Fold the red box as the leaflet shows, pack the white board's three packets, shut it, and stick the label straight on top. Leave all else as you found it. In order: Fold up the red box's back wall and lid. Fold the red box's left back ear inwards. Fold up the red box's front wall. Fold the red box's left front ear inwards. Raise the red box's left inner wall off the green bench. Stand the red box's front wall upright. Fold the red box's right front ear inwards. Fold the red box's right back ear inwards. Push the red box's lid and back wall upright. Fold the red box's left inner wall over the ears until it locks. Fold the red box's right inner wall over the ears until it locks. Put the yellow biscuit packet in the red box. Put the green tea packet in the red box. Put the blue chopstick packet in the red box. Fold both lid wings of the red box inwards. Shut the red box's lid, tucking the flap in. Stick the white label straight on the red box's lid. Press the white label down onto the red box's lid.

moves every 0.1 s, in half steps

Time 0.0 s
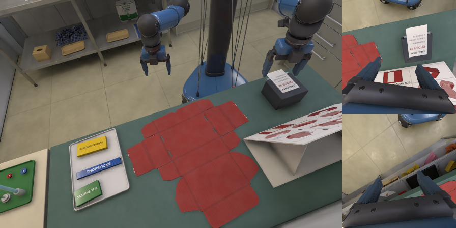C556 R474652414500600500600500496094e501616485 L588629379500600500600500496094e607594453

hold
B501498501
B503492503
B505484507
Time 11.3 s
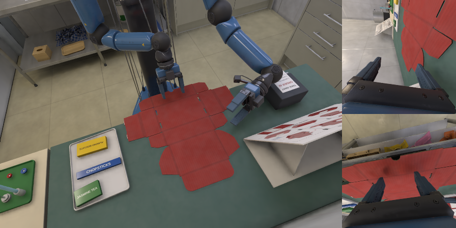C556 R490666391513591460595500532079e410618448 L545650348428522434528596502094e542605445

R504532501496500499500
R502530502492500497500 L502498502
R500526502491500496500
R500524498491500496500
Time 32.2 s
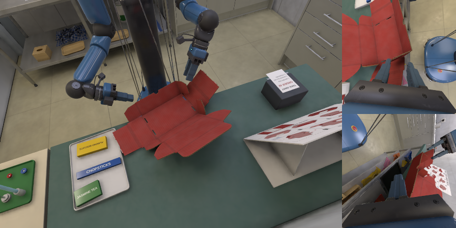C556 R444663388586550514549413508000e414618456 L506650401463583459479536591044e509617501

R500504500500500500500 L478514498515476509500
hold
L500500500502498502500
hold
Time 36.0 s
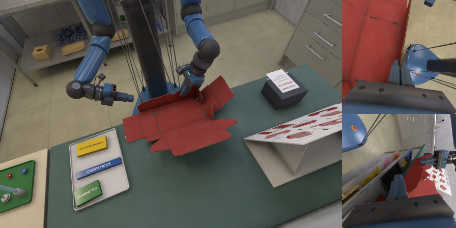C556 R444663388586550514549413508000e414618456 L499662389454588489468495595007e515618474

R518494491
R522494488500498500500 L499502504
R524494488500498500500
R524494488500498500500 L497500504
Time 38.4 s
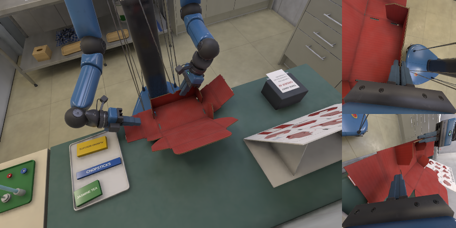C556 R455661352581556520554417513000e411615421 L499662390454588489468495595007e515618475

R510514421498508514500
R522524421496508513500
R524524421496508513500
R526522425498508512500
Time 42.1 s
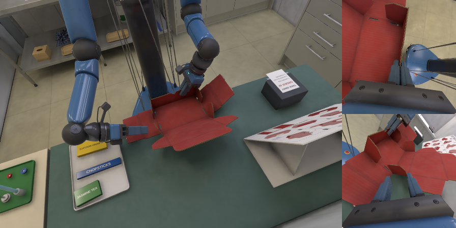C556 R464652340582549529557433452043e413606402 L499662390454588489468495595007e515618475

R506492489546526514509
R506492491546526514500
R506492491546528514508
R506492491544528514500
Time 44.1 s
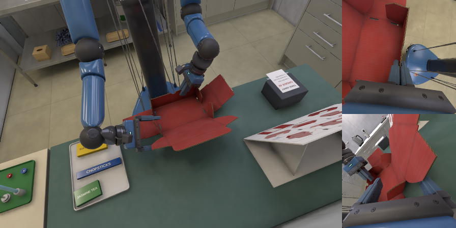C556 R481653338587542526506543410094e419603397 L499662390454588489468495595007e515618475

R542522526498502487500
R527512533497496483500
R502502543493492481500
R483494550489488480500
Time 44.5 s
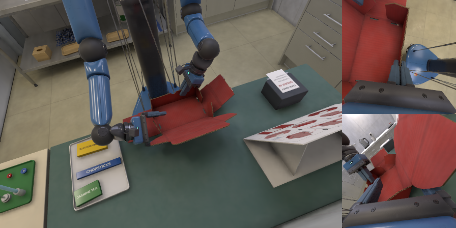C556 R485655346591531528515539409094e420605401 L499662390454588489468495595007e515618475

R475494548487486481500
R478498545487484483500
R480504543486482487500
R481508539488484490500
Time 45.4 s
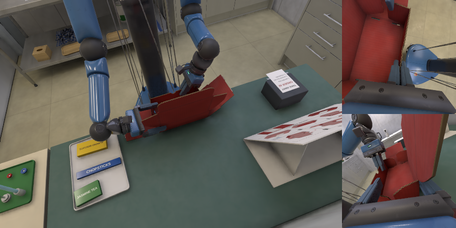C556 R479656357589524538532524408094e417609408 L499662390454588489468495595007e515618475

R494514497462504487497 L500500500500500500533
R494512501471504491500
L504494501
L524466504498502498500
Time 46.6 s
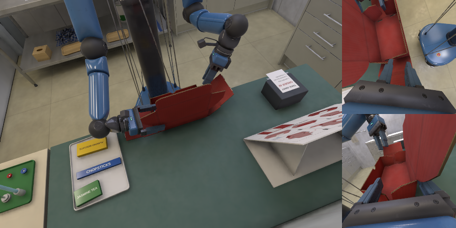C556 R478657357592524532532506405091e416611411 L527646391458587475513534593033e518618474

L562486497468540488497
L560490494468538488500
L554496491468538486500
L551502489468538486500
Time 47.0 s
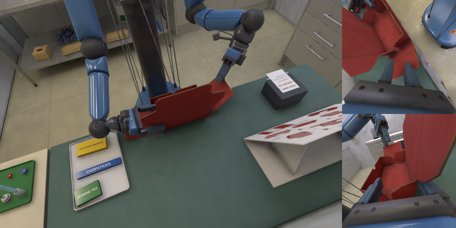C556 R478657357592524532532506405091e416611411 L540644390457584466543552574030e521618472

L547508486470538487500
L544512483470538487500
L542516483468540488500
L539518485468540488500
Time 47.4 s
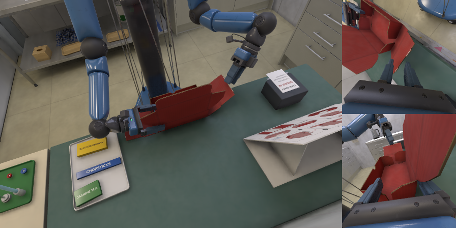C556 R478657357592524532532506405091e416611411 L550647387453579459566562544030e526617469

L540516483468538488500
L539516485468538486500
L537516486470536487500
L522510490481522493500
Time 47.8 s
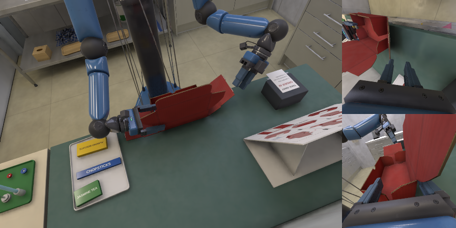C556 R478657357592524532532506405091e416611411 L558650384448573455579561508030e532615465

hold
hold
hold
hold
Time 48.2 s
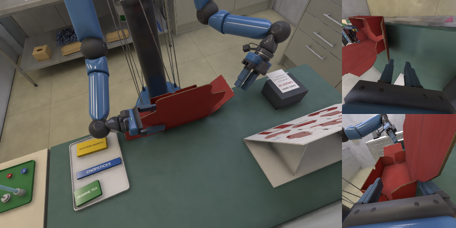C556 R478657357592524532532506405091e416611411 L559651383447572454580561503030e533615465

hold
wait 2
L498502498
hold
L500500498
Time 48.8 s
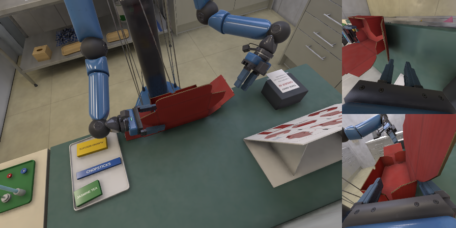C556 R478657357592524532532506405091e416611411 L559651383447572455580561504030e532615465

hold
L497516491500502500500
L496544479
L486548473500502500500
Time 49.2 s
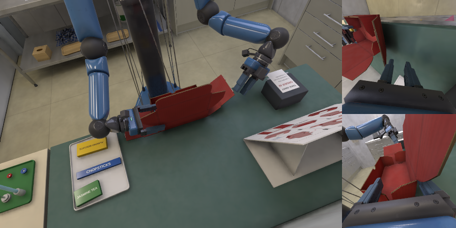C556 R478657357592524532532506405091e416611411 L558657381447572455579561503030e533614464

L472524477
L460494483499500496503
L458468486497498493500
L456456486497496491506
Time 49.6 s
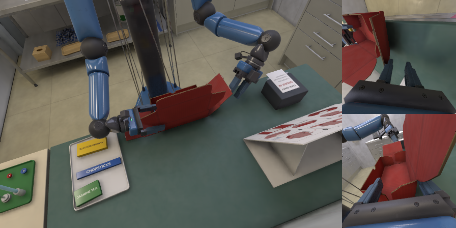C556 R478657357592524532532506405091e416611411 L550654377449573454581558502036e529615465

L456454484496496489500
L458462484495494481505
L460470485497488473500
L460476487498486467504
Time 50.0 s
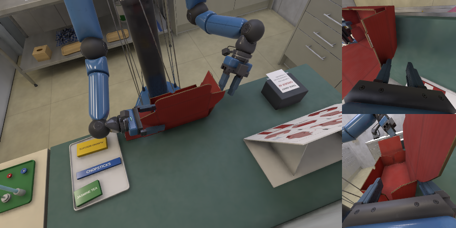C556 R478657357592524532532506405091e416611411 L541646374466579449590543507045e522617470

L461482489498484467500
R500508502496500499495 L461486491498484467504
L461490491498484467500
R499508504496500501491 L461494491500482467505
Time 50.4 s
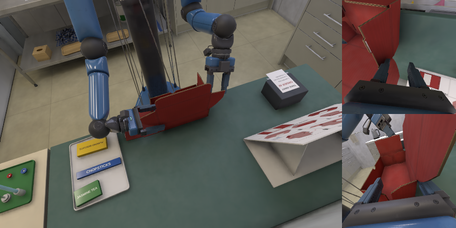C556 R478656358592524532532506405084e416611411 L532643372494584445596519519054e516618477

R497508506 L459498491502480468500
R497506504 L459508491503484472504
L459528491504488480500
L465544490500492488500
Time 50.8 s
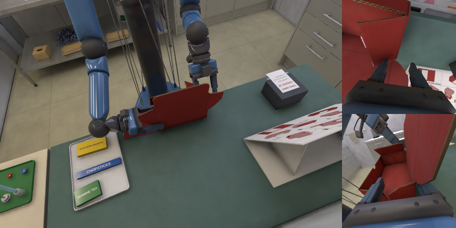C556 R477657358592525532532505405083e416611413 L524647370516584447595501530057e514618478

L475554491495498495500
L487558494492500499500
L495558495
L499562496500502500500
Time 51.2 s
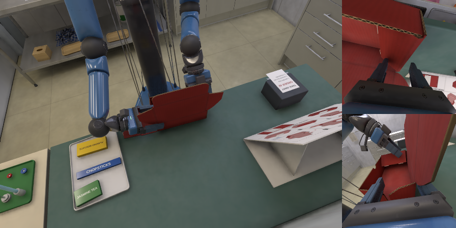C556 R477657358592525532532504405082e416611413 L521658369518581444595501531058e514618481

R502504500 L503564494
L507550497500500500481
L510524500
L512506502500500500462
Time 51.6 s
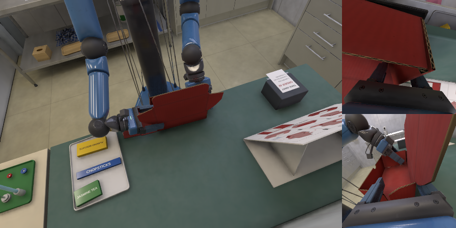C556 R477657358592525532532505405083e416612413 L522666368517581443595501530055e514618481

L511500504
L510500502500500498460
L506502501500500498467
L504502501
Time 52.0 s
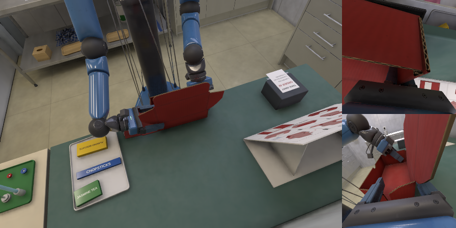C556 R477657358592525532532504405082e416611413 L523666369517580443596500529014e514618482

hold
hold
hold
R499504504500500500495 L504506499502496500505
R499504506 L504510499
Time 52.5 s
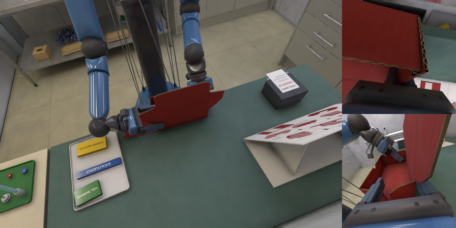C556 R477657358592525532532504405082e416612413 L523667369516580443596501528013e514618482

L504514499
R499504504 L504520499
R500504502500500500495 L506524499
L506528499502496498505
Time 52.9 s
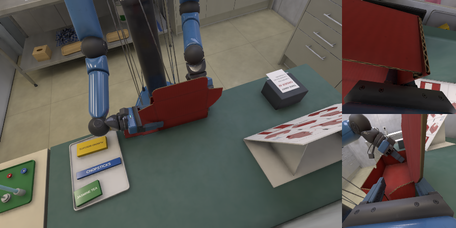C556 R477657359592524532532504405076e416612413 L524667369517581443596501529015e514618482

L508532501
L508534501
L508534499
L508532499
hold
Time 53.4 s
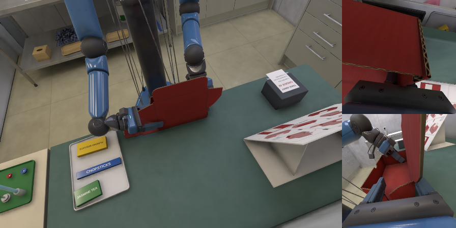C556 R477657359592524532532504405075e415612413 L524668369516582444596501529014e514618481

hold
L508528499498496498507
hold
L508526499
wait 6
L505516497
R504504499500500500504 L503506496
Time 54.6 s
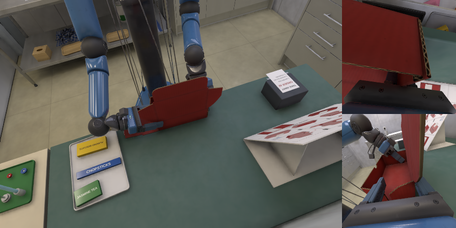C556 R477657359592524532532504405076e415612414 L524668369516582445596501529014e514619481

L503504496
R500504500
hold
hold
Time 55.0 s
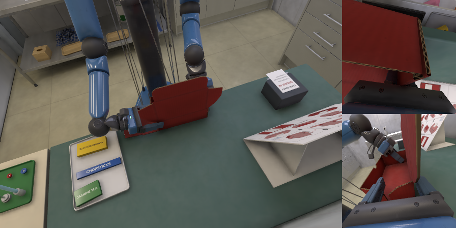C556 R477657359592524532532504405079e415612414 L524668369516582445596500529014e514619481

R502504502
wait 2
R502506502 L503498496
R502508502500500500503 L503492496
L503492496
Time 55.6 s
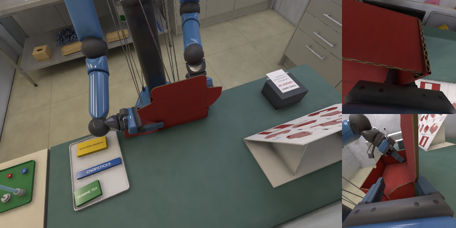C556 R477657359592524532532504405079e415612414 L523667369517581444596500529014e514618481

R500506502
L503498496498498500500
R502506502
hold
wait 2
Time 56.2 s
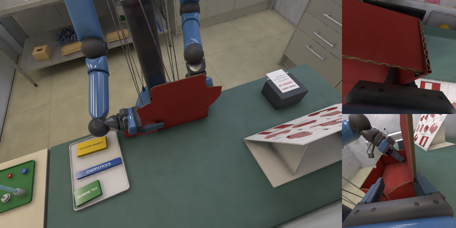C556 R477657359592524532532504405081e415612414 L523667369517581444596500529014e514618482

hold
R501502504 L502502498498498500506
R501498504 L502504498
R501496504 L504506499
L502506498500496498500
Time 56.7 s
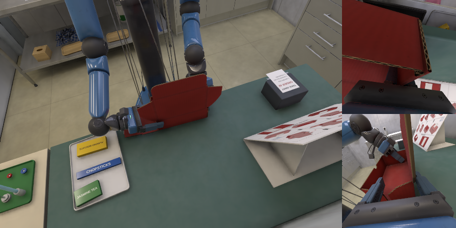C556 R477656359592524532532504405081e415612415 L524667369516581443596501529014e514619482

L502510500
L504516501
R500502500 L504522501
L506526501
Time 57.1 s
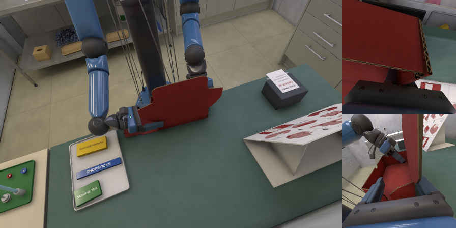C556 R477656360592524531532503405081e415612415 L524668368516582444596501529015e514618481

L506528503
L507532505
hold
L507532505
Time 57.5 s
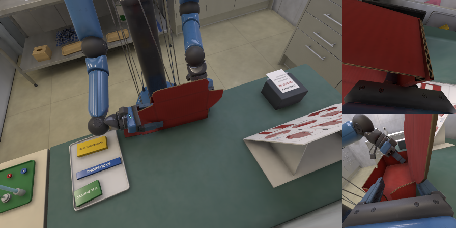C556 R477656360592524531532503405082e415612415 L524668368516582445596501529015e514618480

hold
hold
hold
hold
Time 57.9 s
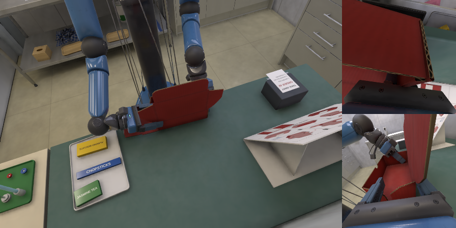C556 R477656360592524531532504405082e415612415 L524669368516582445596501529015e514618480

R490488486502500502512 L507510505496496497490
R474476475499500504500 L507494505
R445470468494500511500 L504492501
R420476471488496520488 L502496498
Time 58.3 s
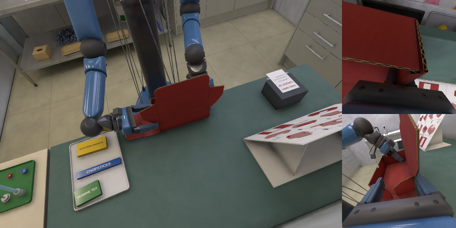C556 R470652355591529531532504405082e413612414 L525668369517581444595500531014e514619482

R421490486474488518500 L500498500
R439506501460480509470
R455516510453476502500
R463518512453474500478 L500500500500500500513
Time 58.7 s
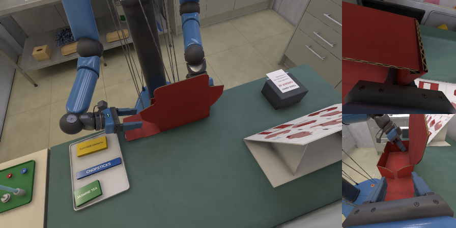C556 R456653354584544532543482412061e410612414 L525667369518581444595500531013e514619482

R465518514454474498500
R465518514454474498491 L500494500500500500514
R465518514454474498500 L500468498
R465516512454474498491 L499440496
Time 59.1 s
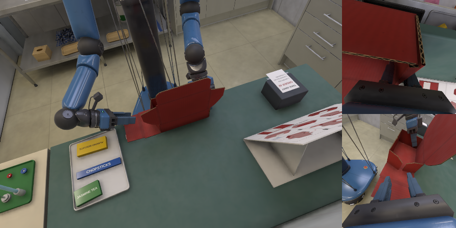C556 R448656357578554530558453433043e409614419 L525664369518581444595500531027e514619482

R465516512452474497500 L497430493
R465518512454474498491 L491432494502502500513
R466518510454472498500 L468444494504502503500
R466518510454474498491 L446460494505502505510
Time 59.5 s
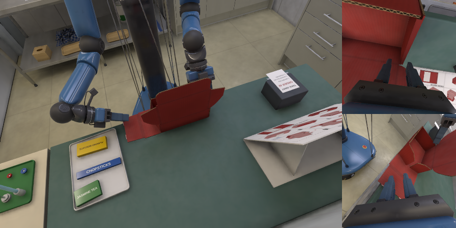C556 R440660360574563524567434467025e408615424 L521650368516582445595501530040e514618478

R466516510452474497500 L434478494507502505500
R466516510452474497492 L428488495507502505511
R468516510454474498500 L425494497509502508500
R468518510454474498494 L426494495509502508511
